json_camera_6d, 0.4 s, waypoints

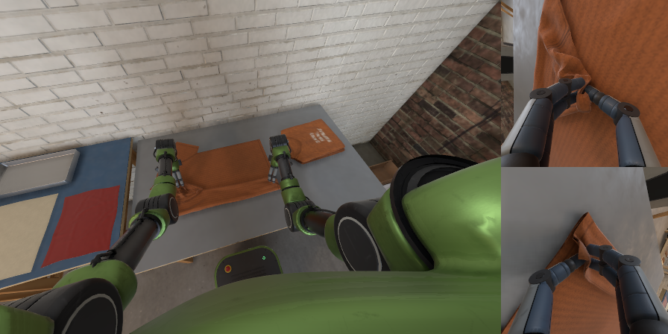R 123 68 931, -15 91 39, -37 31 -87, 0, tips 0 -6 142, 12 11 146, -12 10 146. L -385 93 911, 16 92 37, -45 -26 85, 0, tips 0 7 143, 12 -8 145, -12 -9 146. Base. Head -15 58. Camera 855, 0 -53 -85
{"right": {"position": [0.123, 0.068, 0.931], "rotation": [0.916, 0.275, -0.291, -0.371, 0.313, -0.874], "gripper": 0.000, "thumb": [0.000, -0.006, 0.142], "index": [0.012, 0.011, 0.146], "middle": [-0.012, 0.010, 0.146]}, "left": {"position": [-0.385, 0.093, 0.911], "rotation": [-0.879, 0.297, -0.372, -0.450, -0.264, 0.853], "gripper": 0.000, "thumb": [0.000, 0.007, 0.143], "index": [0.012, -0.008, 0.145], "middle": [-0.012, -0.009, 0.146]}, "base": [0.000, 0.000, 0.000], "head": [-0.260, 1.013]}

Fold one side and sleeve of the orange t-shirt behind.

{"right": {"position": [0.123, 0.067, 0.927], "rotation": [0.925, 0.276, -0.260, -0.350, 0.360, -0.865], "gripper": 0.027, "thumb": [0.000, -0.023, 0.146], "index": [0.012, 0.020, 0.146], "middle": [-0.012, 0.020, 0.147]}, "left": {"position": [-0.385, 0.092, 0.908], "rotation": [-0.863, 0.319, -0.391, -0.483, -0.297, 0.824], "gripper": 0.027, "thumb": [0.000, 0.022, 0.146], "index": [0.012, -0.020, 0.147], "middle": [-0.012, -0.021, 0.147]}, "base": [0.000, 0.000, 0.000], "head": [-0.260, 1.013]}
